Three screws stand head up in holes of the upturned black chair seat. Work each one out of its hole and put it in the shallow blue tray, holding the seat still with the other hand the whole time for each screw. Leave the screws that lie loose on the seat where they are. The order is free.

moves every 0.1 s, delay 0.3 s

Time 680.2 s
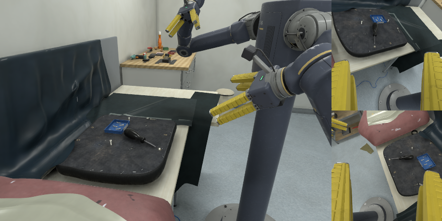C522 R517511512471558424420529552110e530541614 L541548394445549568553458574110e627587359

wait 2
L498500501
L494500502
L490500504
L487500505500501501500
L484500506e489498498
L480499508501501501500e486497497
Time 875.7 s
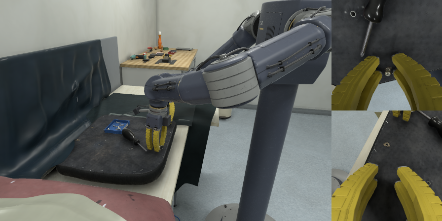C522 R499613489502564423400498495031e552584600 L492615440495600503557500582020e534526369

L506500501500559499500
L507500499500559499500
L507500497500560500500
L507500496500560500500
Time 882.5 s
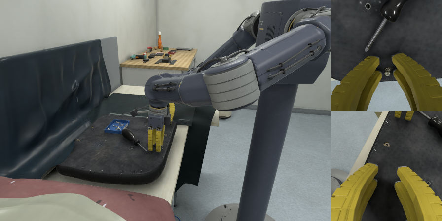C522 R499613489502564423400498495031e552584600 L491615439494600501527501596020e536529368

L507500503500560500500
L507500501500560500500
L507500500500560499500
L507500497500559499500
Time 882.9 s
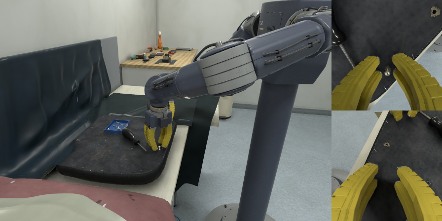C522 R499613489502564423400498495031e552584600 L493615441498600505592500540020e533522369

L506500496500559500500
L505500495500559500500
L504500494500559499500
L502500493500557499500
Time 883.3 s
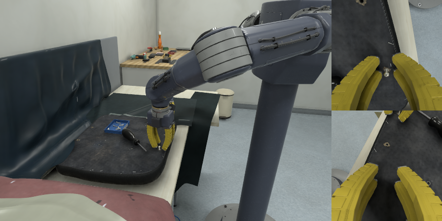C522 R499613489502564423400498495031e552584600 L497615441503600504583500444020e530513372

L501500494500551500480
L500500496499534500500
L500500498499518500500
L499500499500507500500
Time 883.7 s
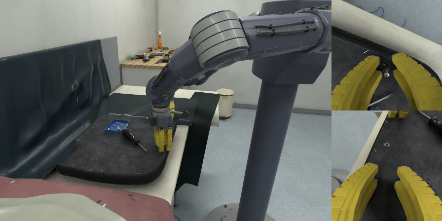C522 R499613489502564423400498495031e552584600 L498615439505600502521500402020e528508375

hold
hold
hold
hold
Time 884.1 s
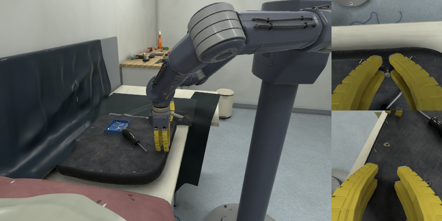C522 R499613489502564423400498495031e552584600 L499615438505600499486500401008e527505376

hold
L500503499
hold
hold
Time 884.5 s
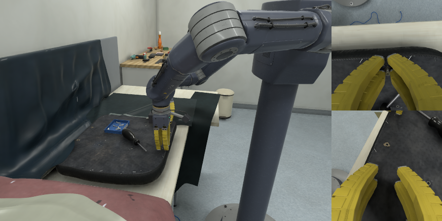C522 R499613489502564423400498495031e552584600 L498615438505600499487500401004e527505376

L500503502500478499500
L499503505500455499500e502511496
L498504506500444500500
L496504506500441500500
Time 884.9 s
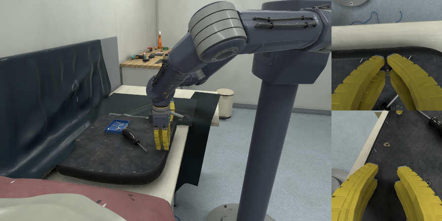C522 R499613489502564423400498495031e552584600 L498615438505600500487500401003e527505376

L495504505501440500500
L494504504501439500500
L493504502501439500500
L493504500501439500500
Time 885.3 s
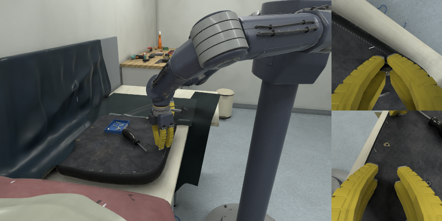C522 R499613489502564423400498495031e552584600 L498614441504600502557500418003e528509374

L493504498501439500500
L493505497500439500500
L493507495500439500500
L494506494500439500500
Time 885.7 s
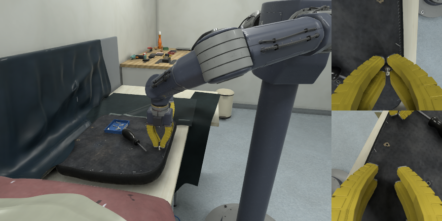C522 R499613489502564423400498495031e552584600 L495614442500600505600501493002e531517371

L495506493501439501500
L497505492500439501500
L498505491500439501500e507516496
L500505491500439500500
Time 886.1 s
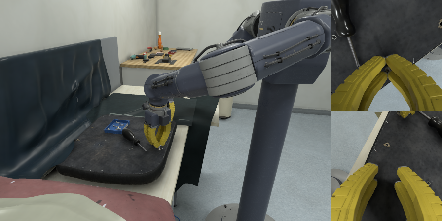C522 R499613489502564423400498495031e552584600 L492614441497600503559500580000e535526368

L501504492499440500500
L503504492499439500500
L504505493499439501500
L506505493499439501500
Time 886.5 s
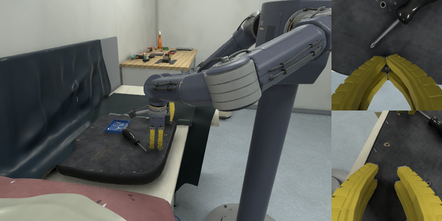C522 R499613489502564423400498495031e552584600 L491614438495600500485499599000e537531367

L507504495499439500500
L508504496500439499500
L508505498500439499500
L508505500499440500500
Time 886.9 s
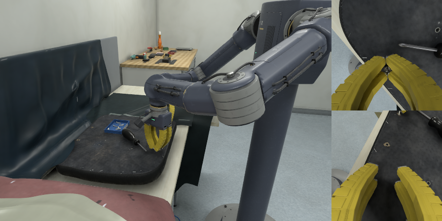C522 R499613489502564423400498495031e552584600 L493614435497600496414499551000e540539366

L508504502499443500500
L507504503499448499513
L505504502500464499500
L503505501500481499500
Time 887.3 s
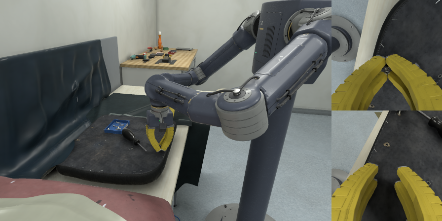C522 R499613489502564423400498495031e552584600 L496614435501600496410499456000e545550367

L501504500499492499500
hold
L500500500
hold
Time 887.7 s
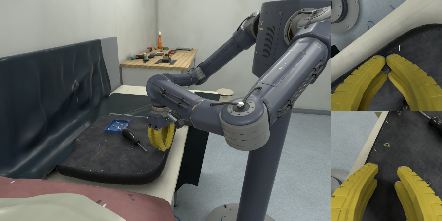C522 R499613489502564423400498495031e552584600 L498615436504600497438500421017e547554368

hold
hold
L497502498500522500500
L495503497500544500500
L493502496500555500500
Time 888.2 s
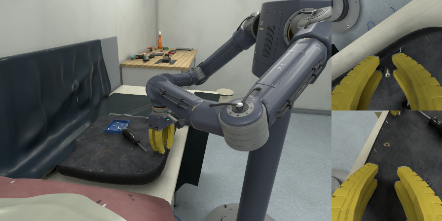C522 R499613489502564423400498495031e552584600 L498615436504600496439500421020e547554368

L493501497500558500500
L492500499500559499500
L492499501500560499500
L493499503501560500500
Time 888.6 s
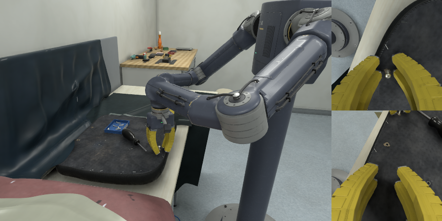C522 R499613489502564423400498495031e552584600 L496616434501600494404499473020e544549367

L494500504501559500500
L494500505500559500500e491479501
L495500506500560500500
L497500507500560500500
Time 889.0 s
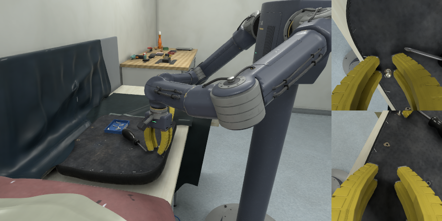C522 R499613489502564423400498495031e552584600 L492616435496600496425500566020e540538367

L499500508500559500500
L500499508500559500500
L502500507500560499500
L504500506500560499500
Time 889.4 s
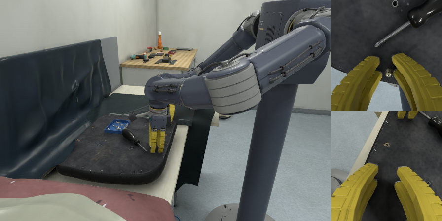C522 R499613489502564423400498495031e552584600 L491616438494600499494501600020e537532368

L505500505501560499500
L506500504501559500500
L506500503500559500500
L507500501500560500500
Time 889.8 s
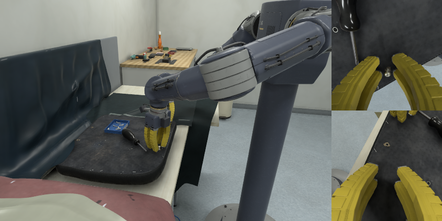C522 R499613489502564423400498495031e552584600 L492616441496600503574501567020e534525369

L507500500500560499500
L507500497500559499500
L506500496500560500500e493480508
L505500495500560500500
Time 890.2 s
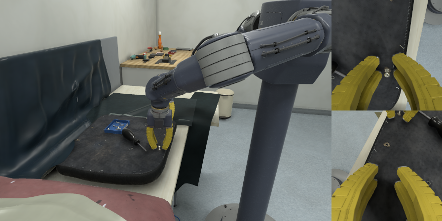C522 R499613489502564423400498495031e552584600 L495616442500600505599501485020e531518371

L504500494500559500500
L502500493499556499500
L501500494499551499480
L500500496500534500500
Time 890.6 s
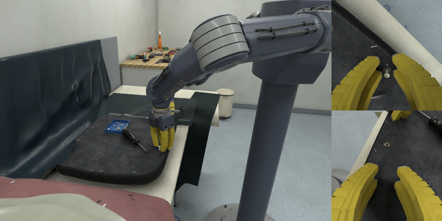C522 R499613489502564423400498495031e552584600 L498616440504600503541501409020e528509374

L500500497500517500500
L500500499500507500500
hold
hold
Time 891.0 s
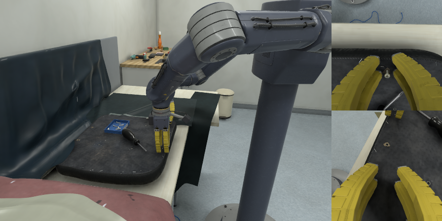C522 R499613489502564423400498495031e552584600 L499616438505600500491500400020e527505377

hold
hold
hold
hold
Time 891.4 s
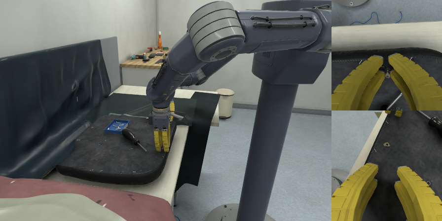C522 R499613489502564423400498495031e552584600 L499616438505600499487500401008e527504377

hold
L499502502500478500500e505517492
L499502505500456500500e508525488
L497502506500445500500
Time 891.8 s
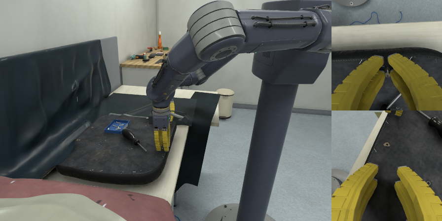C522 R499613489502564423400498495031e552584600 L499615438505600500487500401006e527504377

L496502506501441500500
L494502505501439500500
L493502503501439500500
L492502501500439500500
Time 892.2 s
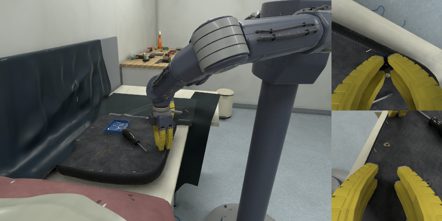C522 R499613489502564423400498495031e552584600 L498615441504600502557500418006e529513373

L492503499500439500500
L492503498501439500500
L493503496501440500500
L494503494500443500500
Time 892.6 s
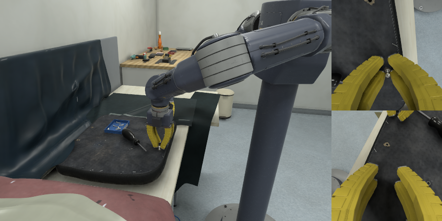C522 R499613489502564423400498495031e552584600 L495615442501600504598500482006e531519371

L496503493500446500500e505510496
L497503492500446500500
L498503491500443500500
L500503491499440500500
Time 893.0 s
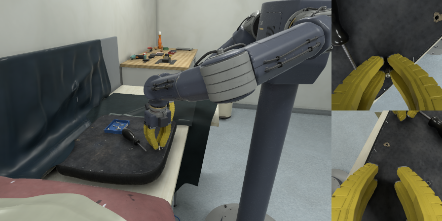C522 R499613489502564423400498495031e552584600 L492615442497600504578500562006e534526369

L502503491499439500500
L503503491500440500500
L505503492500440500500
L507503493500439500500
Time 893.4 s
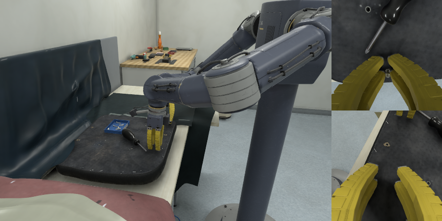C522 R499613489502564423400498495031e552584600 L490615438494600500494500600006e537533368

L508503494500439499500
L509503496500440499500
L509503498499440499500
L509502500499439499500
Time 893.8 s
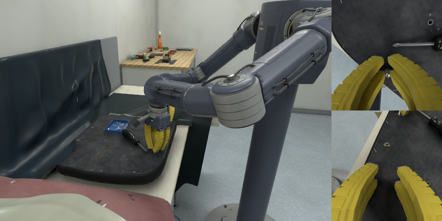C522 R499613489502564423400498495031e552584600 L492615435496600497425499567006e540539366

L509502502500439500500
L508502503500442500500
L507502504500445499513
L504503504500457499500
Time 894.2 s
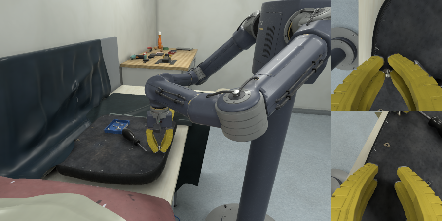C522 R499613489502564423400498495031e552584600 L495615434501600495401500484006e544547367

L502503503500475500500
L500502501500489500500
L500501500
L500500500
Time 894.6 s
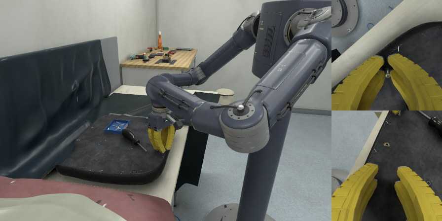C522 R499613489502564423400498495031e552584600 L498616436503600497437500423013e548557369

hold
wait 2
L498500498500522500500
L495500496500544500500
L493500496500555500500
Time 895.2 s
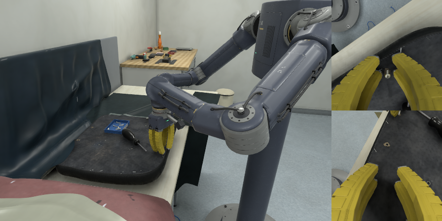C522 R499613489502564423400498495031e552584600 L498616436504600497439500421020e548557369

L493500497500558500500
L492499499500559500500
L492499501500559499500
L492500502500559499500
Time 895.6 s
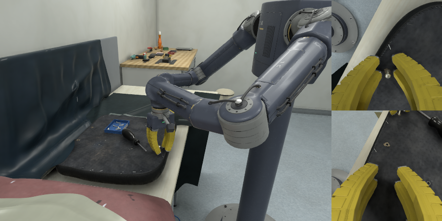C522 R499613489502564423400498495031e552584600 L496616435501600495404500473020e544549367

L493500504500559500500
L495500505501560500500e492479499
L496500507501560500500
L497500507500560500500
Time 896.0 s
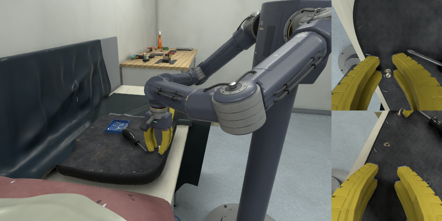C522 R499613489502564423400498495031e552584600 L493616435498600495412500548020e541542367

L499500508500560500500
L500500508500559500500
L502500507500559500500
L503499506500559499500
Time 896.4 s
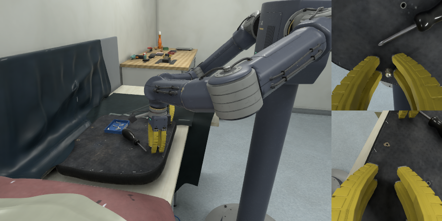C522 R499613489502564423400498495031e552584600 L491616437495600499483500599020e538534367

L505499505501560499500
L506500504501560500500
L507500503500560500500
L507500501500559500500
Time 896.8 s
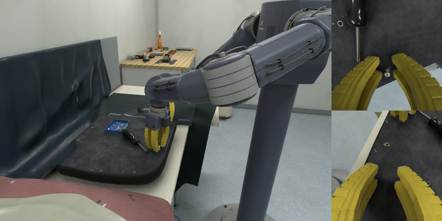C522 R499613489502564423400498495031e552584600 L492616441496600503574501568020e534525369

L507500500500559499500
L507500497500559499500
L506500496500560500500
L505500494500560500500
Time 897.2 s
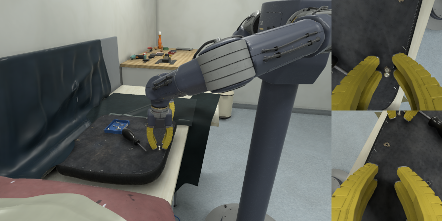C522 R499613489502564423400498495031e552584600 L495616442499600505600501496020e532520370

L504500494500559499500
L502500494499556499500
L501500494499550500480
L500500496500535500500
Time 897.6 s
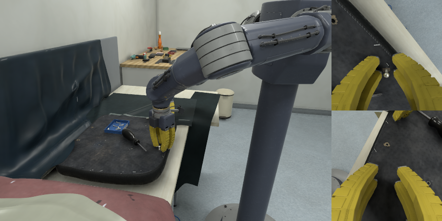C522 R499613489502564423400498495031e552584600 L498616440504600503550501414020e529511373

L500500498500518500500
hold
L499500500500502500500
L499500499
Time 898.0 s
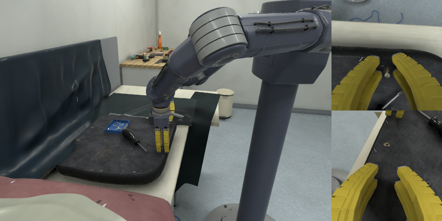C522 R499613489502564423400498495031e552584600 L499616438505600500490500400020e527507375

hold
hold
hold
hold
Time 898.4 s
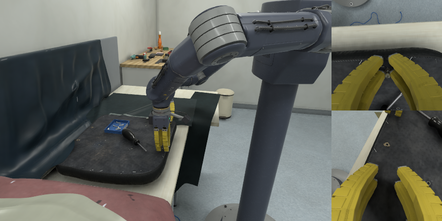C522 R499613489502564423400498495031e552584600 L499616438505600499486500401007e527506375

L499502502500478500500e501504499
L499502505500455500500
L497502506500444500500
L496502506500441500500
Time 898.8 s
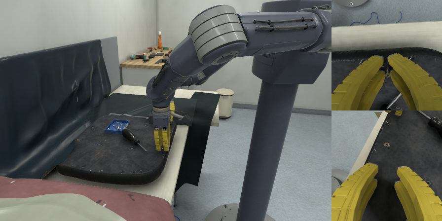C522 R499613489502564423400498495031e552584600 L499615438505600499486500401006e527506375

L494502505501439500500
L493502503501439500500
L492502501500439500500
L492502499500439500500
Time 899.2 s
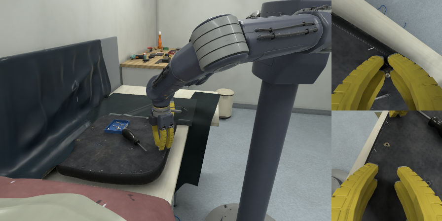C522 R499613489502564423400498495031e552584600 L498615441504600503566500425006e529513373

L492502497500438500500
L493503496500439500500
L494503494500439501500
L495503493500439501500
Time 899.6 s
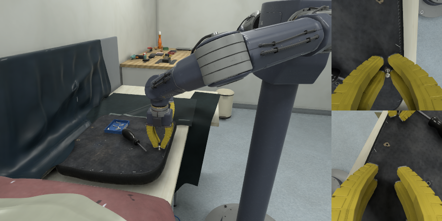C522 R499613489502564423400498495031e552584600 L495615443501600505600500492006e531519371

L497503491500439500500
L498503491500439500500
L500503490500439500500
L502503490500439500500
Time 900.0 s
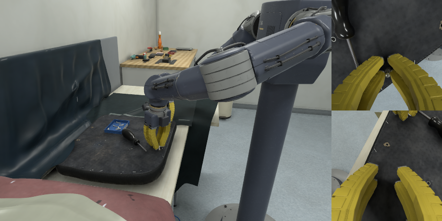C522 R499613489502564423400498495031e552584600 L491615441496600503568500573006e534526369

L504503491500439500500e507515497
L506503492499439500500
L507503493499439499500
L508503495500439499500
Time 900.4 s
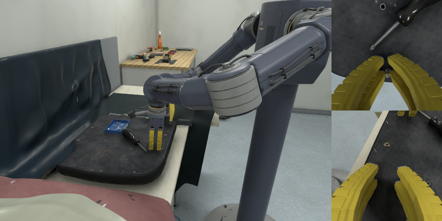C522 R499613489502564423400498495031e552584600 L490615437494600499475499597006e539535367

L509502497500440500500
L509502498500440500500
L509502500500439499500
L509502502500440499500
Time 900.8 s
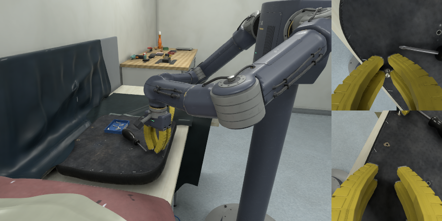C522 R499613489502564423400498495031e552584600 L492615435497600496414500550006e541541366

L507502504500443499500
L506502504500448500513
L504502503500464500500
L502502502500481499500
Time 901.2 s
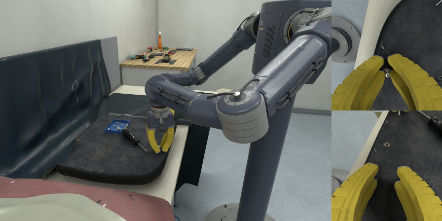C522 R499613489502564423400498495031e552584600 L496615435502600495410500456006e546552368

L500502501
L499500500500498500500
L500500500
hold
